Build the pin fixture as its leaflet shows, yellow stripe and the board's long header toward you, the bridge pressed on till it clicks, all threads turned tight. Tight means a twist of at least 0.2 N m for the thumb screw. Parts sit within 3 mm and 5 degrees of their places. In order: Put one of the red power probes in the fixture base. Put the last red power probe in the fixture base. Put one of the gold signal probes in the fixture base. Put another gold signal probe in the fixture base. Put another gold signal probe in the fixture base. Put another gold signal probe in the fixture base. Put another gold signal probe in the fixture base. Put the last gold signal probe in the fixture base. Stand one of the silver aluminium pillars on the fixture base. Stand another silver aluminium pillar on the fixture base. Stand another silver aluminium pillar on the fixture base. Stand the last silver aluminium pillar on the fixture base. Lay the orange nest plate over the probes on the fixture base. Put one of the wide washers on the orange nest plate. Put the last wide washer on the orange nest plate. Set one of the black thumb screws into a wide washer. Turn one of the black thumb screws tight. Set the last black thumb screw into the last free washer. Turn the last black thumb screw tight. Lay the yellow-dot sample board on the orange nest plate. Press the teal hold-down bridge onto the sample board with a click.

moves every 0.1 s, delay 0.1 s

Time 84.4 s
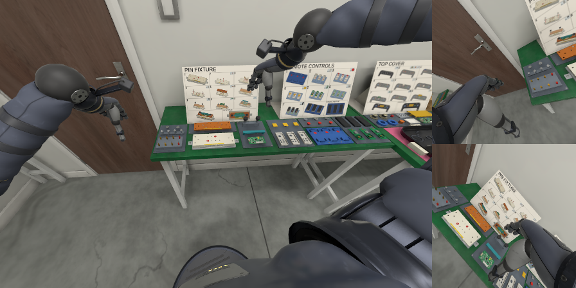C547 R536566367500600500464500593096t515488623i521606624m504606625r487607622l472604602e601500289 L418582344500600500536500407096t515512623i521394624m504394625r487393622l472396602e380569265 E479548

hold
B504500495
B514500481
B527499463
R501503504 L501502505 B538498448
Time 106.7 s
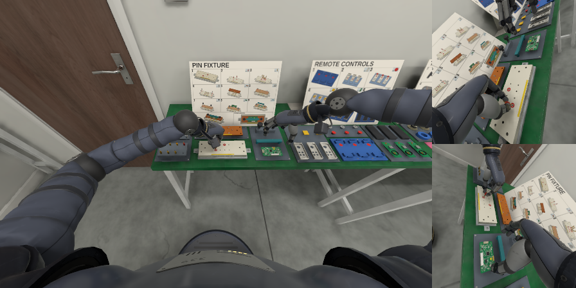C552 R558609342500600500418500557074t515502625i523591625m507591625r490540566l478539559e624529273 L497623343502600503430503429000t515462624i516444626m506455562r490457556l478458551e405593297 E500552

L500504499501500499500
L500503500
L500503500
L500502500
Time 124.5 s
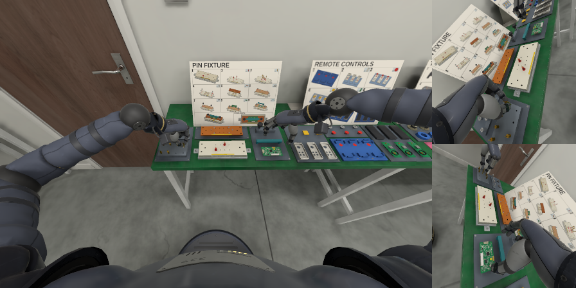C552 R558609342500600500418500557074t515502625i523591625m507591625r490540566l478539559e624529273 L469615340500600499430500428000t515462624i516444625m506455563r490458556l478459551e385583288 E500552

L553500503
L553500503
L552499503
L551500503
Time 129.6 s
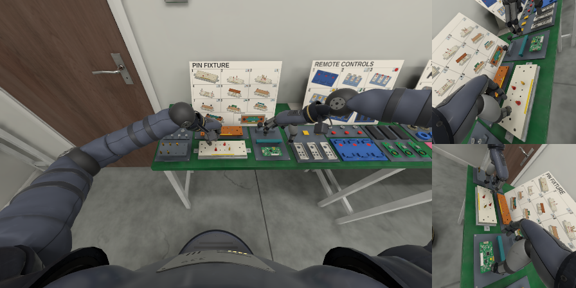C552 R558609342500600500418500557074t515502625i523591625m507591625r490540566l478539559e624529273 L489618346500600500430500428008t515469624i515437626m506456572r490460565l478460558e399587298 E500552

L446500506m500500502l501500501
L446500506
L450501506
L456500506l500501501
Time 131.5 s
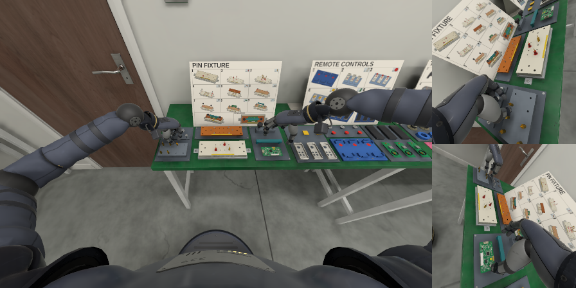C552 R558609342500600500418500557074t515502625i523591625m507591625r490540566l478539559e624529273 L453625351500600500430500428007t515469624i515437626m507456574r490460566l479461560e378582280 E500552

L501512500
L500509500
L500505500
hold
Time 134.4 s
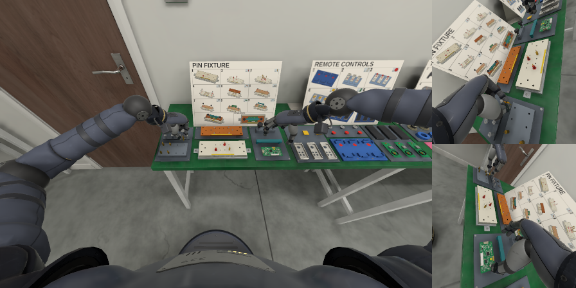C552 R558609342500600500418500557074t515502625i523591625m507591625r490540566l478539559e624529273 L468615348500600500430500428000t515463624i516445625m507455563r490458556l478458551e386582290 E500552

L551500493
L551500493
L550499493
L547500493
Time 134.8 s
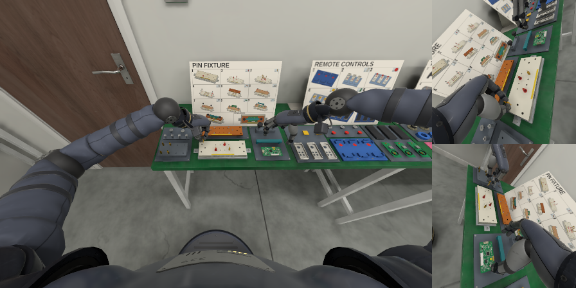C552 R558609342500600500418500557074t515502625i523591625m507591625r490540566l478539559e624529273 L489615346500600500430500428000t515463624i516445625m507455563r490458556l478458551e402586300 E500552

L540502494e532503516
L533504495
L521509497
L511514498
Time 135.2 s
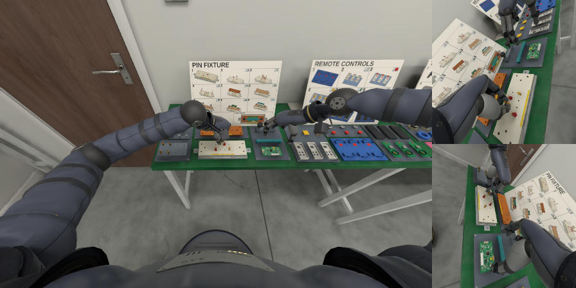C552 R558608342500600500418500557074t515502625i523591625m507591625r490540566l478539559e624529273 L506616343500600500430500428000t515463624i516445625m507455563r490458556l478458551e414588305 E500552

L504514499
L501509499
L500505500
L499503500
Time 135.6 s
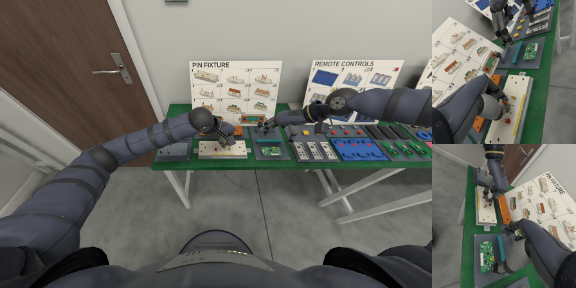C552 R558608342500600500418500557074t515502625i523591625m507591625r490540566l478539559e624529273 L508621343500600500430500428000t515463624i516445625m507455563r490458556l478458551e415590304 E500552

hold
hold
hold
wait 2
L501502500
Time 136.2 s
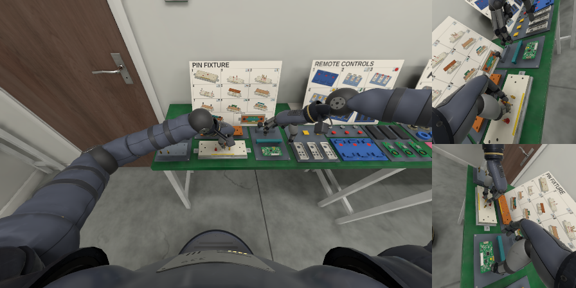C552 R558608342500600500418500557074t515502625i523591625m507591625r490540566l478539559e624529273 L507622343500600500430500428000t515463624i516445625m507455563r490458556l478458551e414590304 E500552

L501504501
L500504500
L500503500t502489497
L500504500
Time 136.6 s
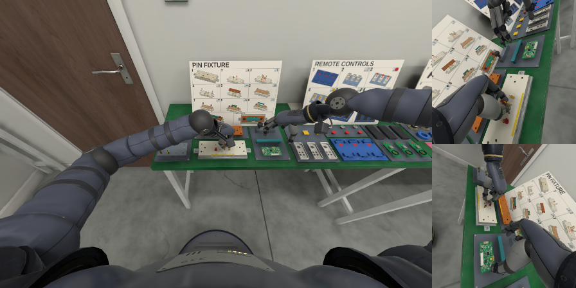C552 R558608342500600500418500557074t515502625i523591625m507591625r490540566l478539559e624529273 L508623343500600500430500428000t515463624i516445625m507455563r490458556l478458551e415591303 E500552

L500504500
hold
hold
hold
L500497500
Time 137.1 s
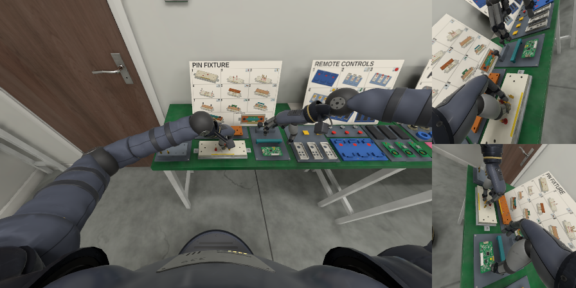C552 R558608342500600500418500557074t515502625i523591625m507591625r490540566l478539559e624529273 L508624343500600500430500428000t515463624i516445626m507455563r490458556l478458551e415591303 E500552

L500495500
L500495500
L500496500
hold
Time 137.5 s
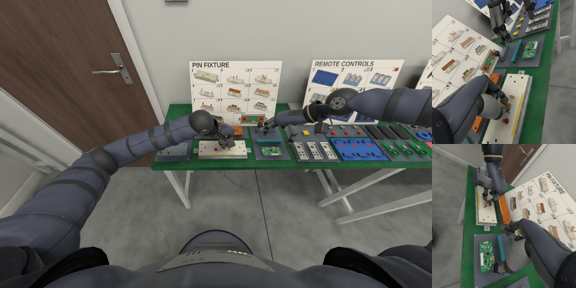C552 R558608342500600500418500557074t515502625i523591625m507591625r490540566l478539559e624529273 L508623343500600500430500428000t515462624i516445626m507455563r490458556l478458551e415591304 E500552

hold
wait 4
L500501500
L500503500
L500504499
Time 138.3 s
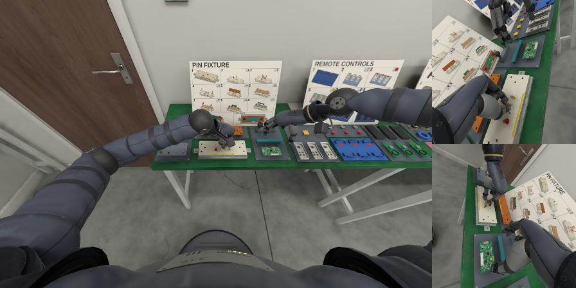C552 R558608342500600500418500557074t515502625i523591625m507591625r490540566l478539559e624529273 L508623343500600500430500428000t515462624i516445626m507455563r490458556l478458551e415591304 E500552

L500504500
L499503500
L499502500
hold
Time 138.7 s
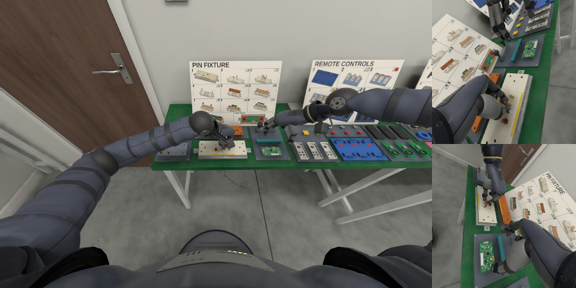C552 R558608342500600500418500557074t515502625i523591625m507591625r490540566l478539559e624529273 L508624343500600500430500428000t515463624i516445626m507455563r490458556l478458551e414591303 E500552

hold
hold
L500502500
L500505500
L500506499
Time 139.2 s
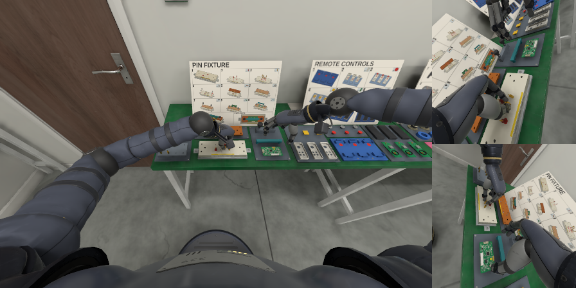C552 R558608342500600500418500557074t515502625i523591625m507591625r490540566l478539559e624529273 L508625343500600500430500428000t515463624i516445626m507455563r490458556l478458551e414592303 E500552

L500506499
hold
Lt502492498i501508498
Lt500497499i500503499
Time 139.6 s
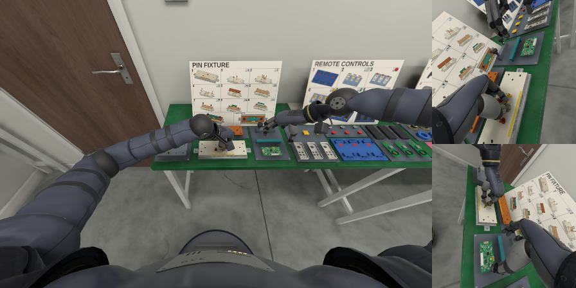C552 R558608342500600500418500557074t515502625i523591625m507591625r490540566l478539559e624529273 L508627343500600500430500428000t515463624i516445626m507455563r490458556l478458551e414593302 E500552

Lt500501500i500499500
Lt500502500i500498500
Lt500503500i500497500
Lt500504500i499496500
Lt500503500m500500501r500500501
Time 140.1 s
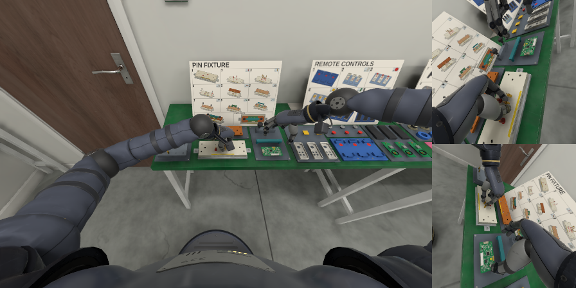C552 R558608342500600500418500557074t515502625i523591625m507591625r490540566l478539559e624529273 L508627343500600500430500428002t515466625i516442626m507455563r490458556l478458551e414593302 E500552

Lm500500502r500502503l500502504
Lm500501507r500502506l500501503
Li500499500m500501504r500501504l501503504
L500499500m500501507l501502503
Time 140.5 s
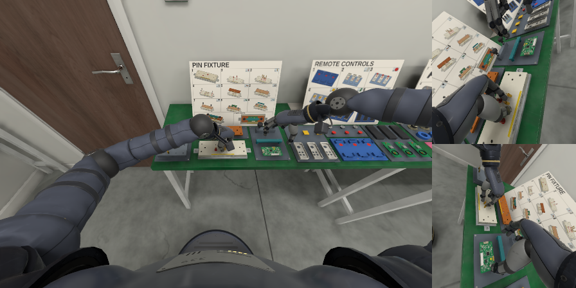C552 R558608342500600500418500557074t515502625i523591625m507591625r490540566l478539559e624529273 L508627343500600500430500428006t515468625i515439626m507456568r490460561l478460555e414593302 E500552

L500495500m499500505r500500502l501501503
L500490500m499500505
L498484500r500500502
L495480500m500500501r500500502l500500502
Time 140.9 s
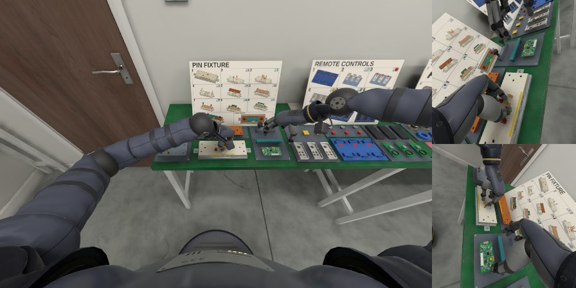C552 R558608342500600500418500557074t515502625i523591625m507591625r490540566l478539559e624529273 L508624343500600500430500428006t515468625i516439626m506456573r490460563l479461558e414591303 E500552

L486482499r500500502
L475488498t500501500i500499500r500500502
L464494497e467491488
L456498497
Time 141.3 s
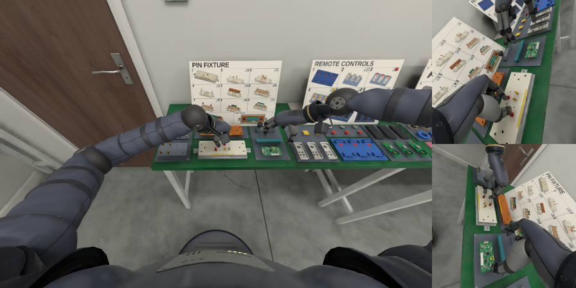C552 R558608342500600500418500557074t515502625i523591625m507591625r490540566l478539559e624529273 L500617342500600500430500428006t515468625i516438626m506456574r490460565l478462559e405588301 E500552

L452500497
L450501496
L449500496
L450500496
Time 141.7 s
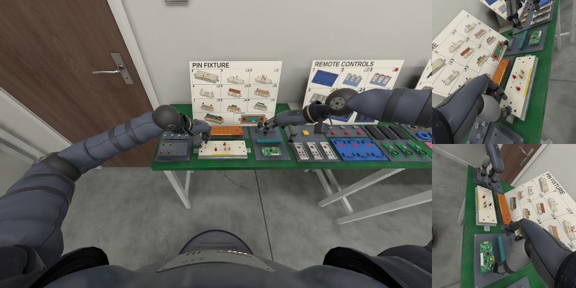C552 R558609342500600500418500557074t515502625i523591625m507591625r490540566l478539559e624529273 L479618341500600500430500428007t515469625i516438626m506456574r490460566l478461559e388584289 E500552

L450500496
L451500496
L456500497
L463501498
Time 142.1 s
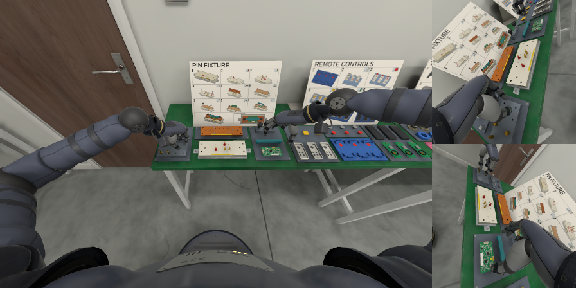C552 R558609342500600500418500557074t515502625i523591625m507591625r490540566l478539559e624529273 L458617339500600500430500428007t515469625i516438626m506456574r490460566l478461559e374578276 E500552

L471504498
L480506498
L489507499
L495507500
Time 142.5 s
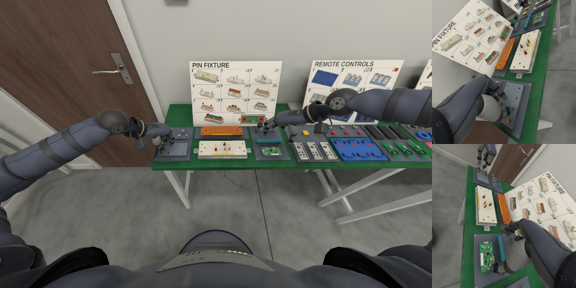C552 R558609342500600500418500557074t515502625i523591625m507591625r490540566l478539559e624529273 L446619339500600500430500428007t515469625i516438626m506456574r490460566l478461559e369575269 E500552

L499505500
L500503500
L500501500
hold
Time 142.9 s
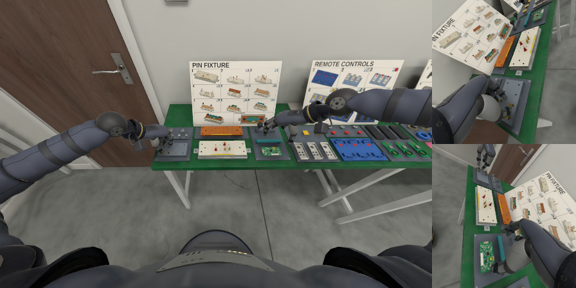C552 R558609342500600500418500557074t515502625i523591625m507591625r490540566l478539559e624529273 L446621339500600500430500428007t515469625i516438626m506456574r490460566l478461559e369576268 E500552

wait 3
L500503501
L499507502
L499511501
L500513501
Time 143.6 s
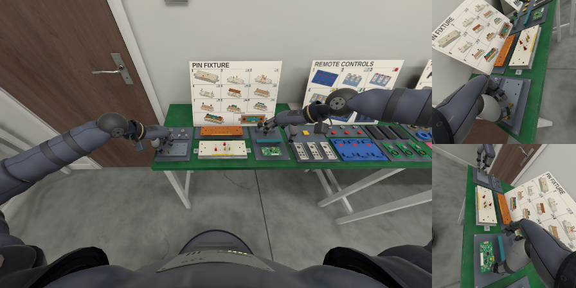C552 R558609342500600500418500557074t515502625i523591625m507591625r490540566l478539559e624529273 L445624339500600500430500428007t515469625i516438626m506456574r490460566l478461559e369577268 E500552

L501512500
L500509500
L500505500
hold
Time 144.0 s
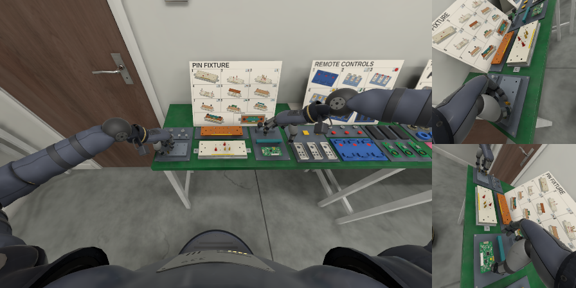C552 R558609342500600500418500557074t515502625i523591625m507591625r490540566l478539559e624529273 L445628339500600500430500428007t515469625i516438626m506456574r490460566l478461559e370578268 E500552

hold
Lt500495500i500506500
Lt500494500
Lt500494500i501507500
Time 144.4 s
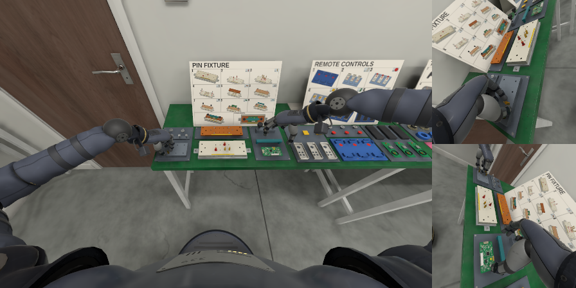C552 R558609342500600500418500557074t515502625i523591625m507591625r490540566l478539559e624529273 L446628339500600500430500428002t515465625i516442626m506456574r490460566l478461559e370578268 E500552

Lt500494500i501507500
Lt500498499i500504499
Lt501494498i501507497m500500499r500500499l501499499
Lt502489496i502510496m500500497r500500497l501499497
